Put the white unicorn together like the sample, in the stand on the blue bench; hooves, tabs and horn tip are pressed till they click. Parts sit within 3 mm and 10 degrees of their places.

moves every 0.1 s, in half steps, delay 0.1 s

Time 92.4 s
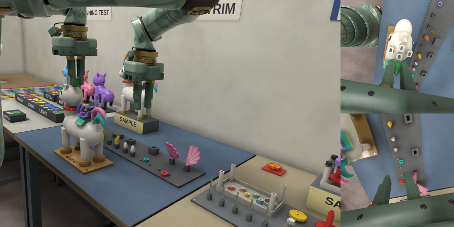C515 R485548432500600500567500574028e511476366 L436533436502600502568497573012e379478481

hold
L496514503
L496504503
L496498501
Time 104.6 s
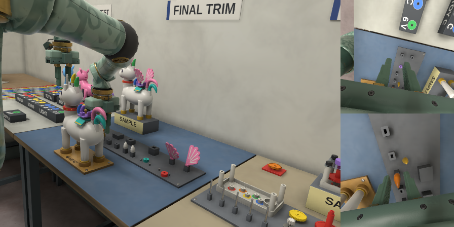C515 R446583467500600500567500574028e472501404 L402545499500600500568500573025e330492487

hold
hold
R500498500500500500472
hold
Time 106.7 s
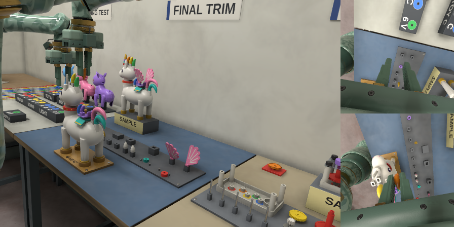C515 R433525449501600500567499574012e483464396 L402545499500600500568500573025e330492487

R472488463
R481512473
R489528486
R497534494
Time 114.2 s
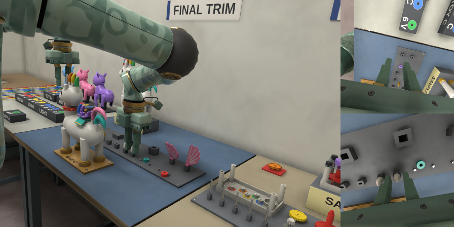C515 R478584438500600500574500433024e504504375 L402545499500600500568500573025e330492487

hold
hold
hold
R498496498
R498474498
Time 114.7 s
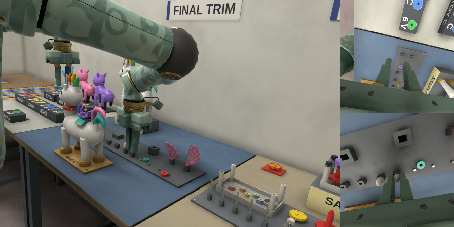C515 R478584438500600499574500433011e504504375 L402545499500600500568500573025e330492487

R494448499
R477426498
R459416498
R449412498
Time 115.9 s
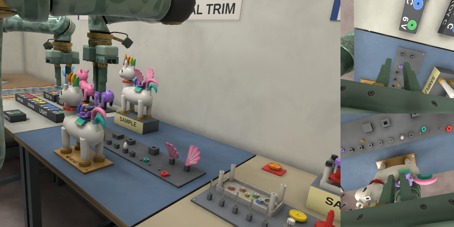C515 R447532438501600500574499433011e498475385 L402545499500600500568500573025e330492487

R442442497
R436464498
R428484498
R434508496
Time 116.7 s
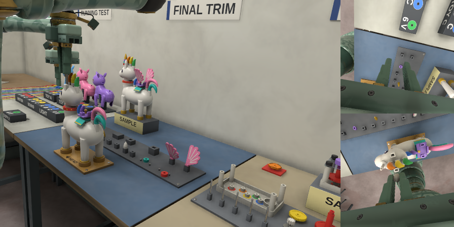C515 R427530437501600498575498434011e487476396 L402545499500600500568500573025e330492487

hold
hold
R500500498
hold
R502504500502500502500
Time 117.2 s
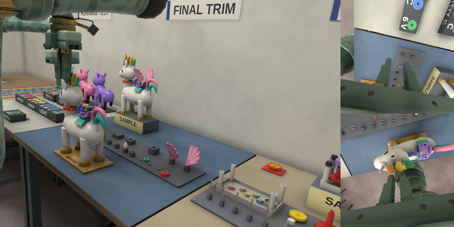C515 R427531437500600498575499434011e487476396 L402545499500600500568500573025e330492487

R502506500
R500508500
R500510500
R500510500
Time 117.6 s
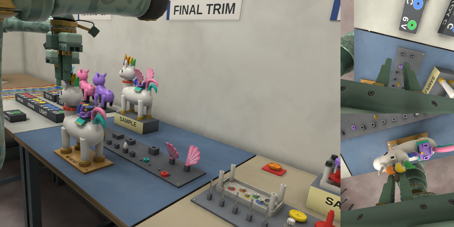C515 R427533437500600499575500434011e488478396 L402545499500600500568500573025e330492487

R500508498
hold
hold
hold
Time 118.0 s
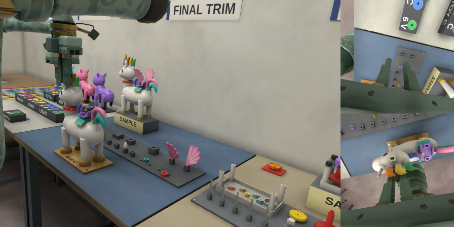C515 R427534437500600499575500434011e488479396 L402545499500600500568500573025e330492487

R498516500
R500528500
R500528500
hold
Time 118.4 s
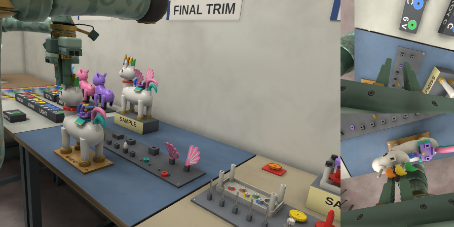C515 R427535437500600500575500434012e488479396 L402545499500600500568499573025e330492487

hold
R500526500
R500524500
R500514500
R500504500
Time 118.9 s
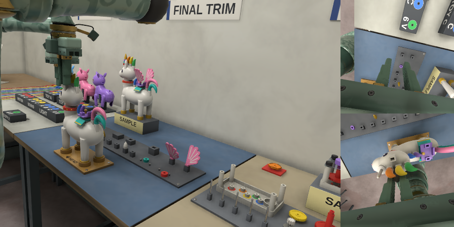C515 R427535437500600500575500434011e488479396 L402545499500600500568500573025e330492487

R500498500
R500494500
hold
hold
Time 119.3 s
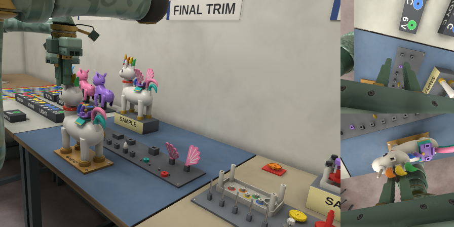C515 R427535437500600499575500434011e488479396 L402545499500600500568500573025e330492487

R500492498500500500512
hold
hold
hold
R500498500
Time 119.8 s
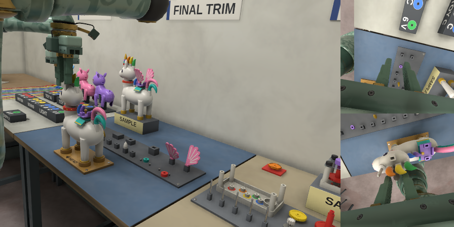C515 R427534437500600499575500434023e488478396 L402545499500600500568500573025e330492487

R500476500
R502454500
R519450502
R538462505
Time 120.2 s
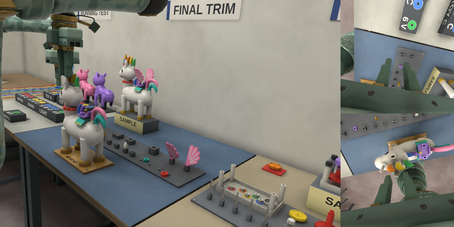C515 R430525438500600499575500434023e488473395 L402545499500600500568500573025e330492487

R565488510
R584516514
R580550515
R567576511
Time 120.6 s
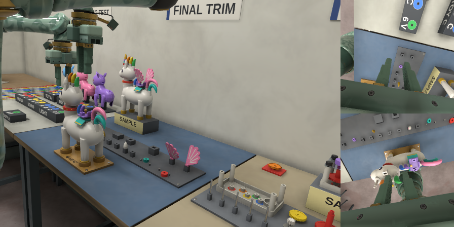C515 R445530440499600499575500434023e496474388 L402545499500600500568500573025e330492487

R557590509502502500500
R553592510
R553594510
R553592508
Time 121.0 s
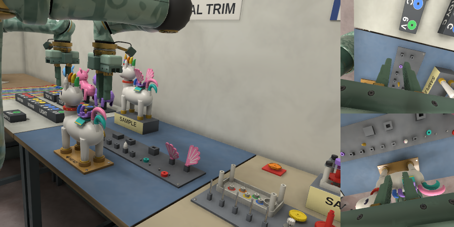C515 R458552443499600500574500433023e500486384 L402545499500600500568500573025e330492487

R553594508
R551590509
R546580507
R538566507
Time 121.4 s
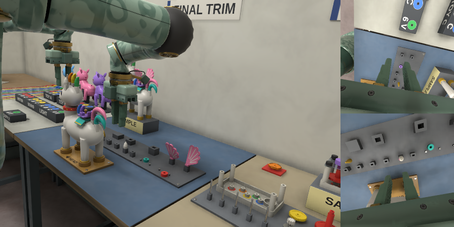C515 R469571445499600500574500433023e501497381 L402545499500600500568500573025e330492487

R525546505502502498500
R515526503
R506510501
R502502500500500500500
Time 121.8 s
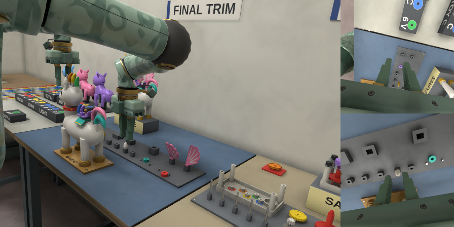C515 R472577445500600500574500433023e500501381 L402545499500600500568500573025e330492487

hold
hold
R498514500
R498532500
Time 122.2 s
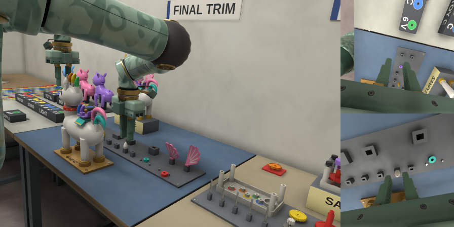C515 R472579445500600500574500433023e500501381 L402545499500600500568500573025e330492487

R500536498
R500526498
R500514498
hold
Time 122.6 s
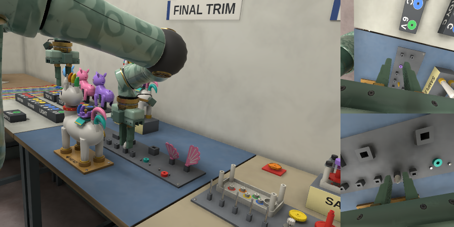C515 R472584445500600500574500433023e499505381 L402545499500600500568500573025e330492487

R500500500
R500498500500500500476
hold
hold
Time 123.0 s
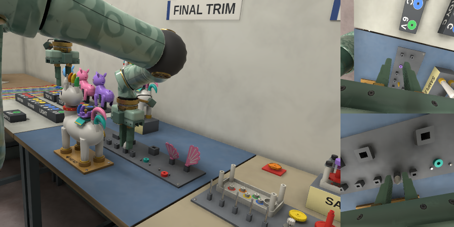C515 R472584445500600500574500433012e499505381 L402545499500600500568500573025e330492487

hold
R498496500
R496476499
R492450500
R475426499
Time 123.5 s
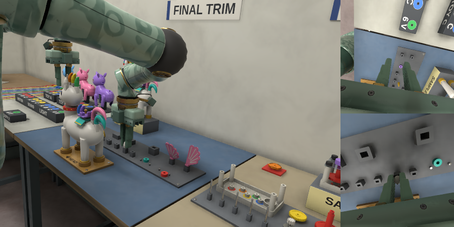C515 R471579445500600500574500433011e500502381 L402545499500600500568500573025e330492487

R461412499
R451410499e497456515
R447408498498498500500e493460516
R447410498e488454521
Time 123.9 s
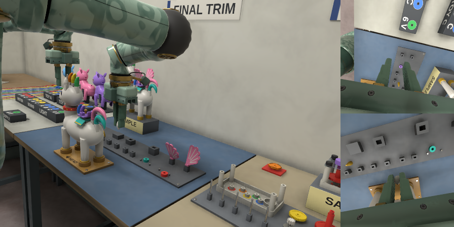C515 R461559445500600500574500433011e500492384 L402545499500600500568500573025e330492487

R447412498
R445412498
R445410498
R445412498
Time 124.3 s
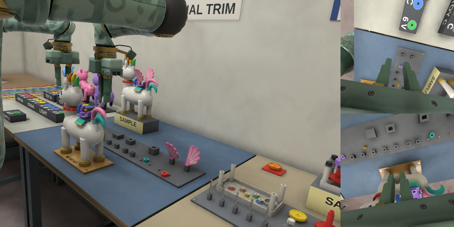C515 R451542445500600500574500433011e496481389 L402545499500600500568500573025e330491487

R443414499
R445428498498498500500
R447446498
R459484500
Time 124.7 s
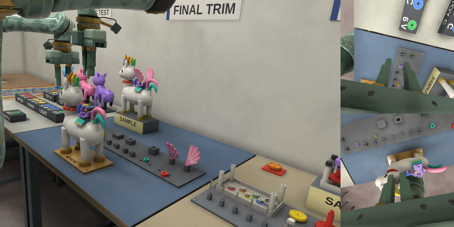C515 R438524445500600499575499434011e489471394 L402545499500600500568500573025e330491487

R473520499
R489536498
R498536498
R500522500
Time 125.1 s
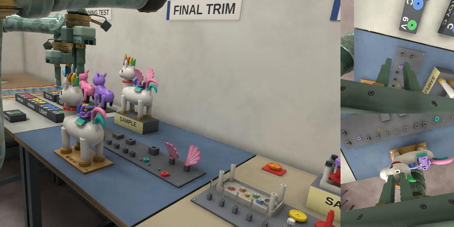C515 R434529445500600499575499434011e488475396 L402545499500600500568500573025e330491487

hold
hold
R500500498
hold
R500504498
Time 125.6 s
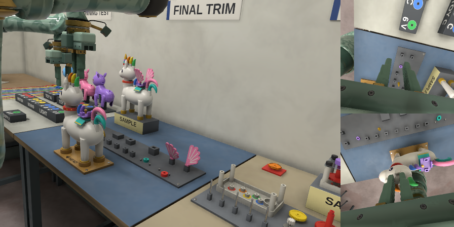C515 R434531445500600499575499434011e488476396 L402545499500600500568500573025e330491487

R500508500500500502500
R500514500
R500516498
R500510498
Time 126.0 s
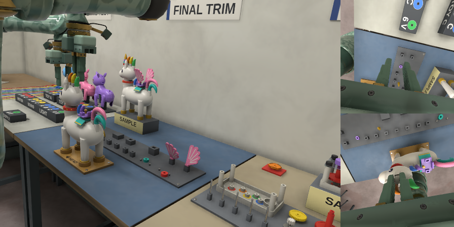C515 R434534445499600499575500434011e488478396 L402545499500600500568500573025e330491487

hold
hold
R500514500
R500528500
R500530498
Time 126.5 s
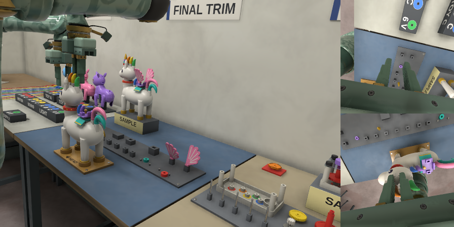C515 R434535445499600500575500434011e488478396 L402545499500600500568499573025e330491487

hold
hold
hold
R500514498
R500504498
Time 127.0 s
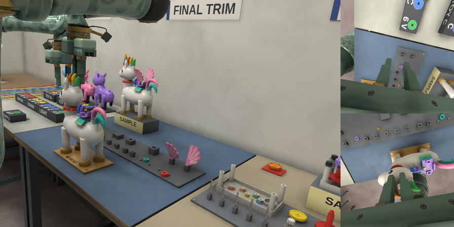C515 R434535445499600500575500434011e488479395 L402545499500600500568500573025e330492487

R498498498
R498494498
R500492498
hold
hold
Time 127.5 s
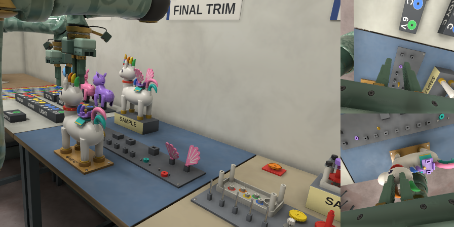C515 R434535445499600499575500434011e488478395 L402545499500600500568500573025e330491487

hold
R500492500500500500512
hold
hold
R500502498
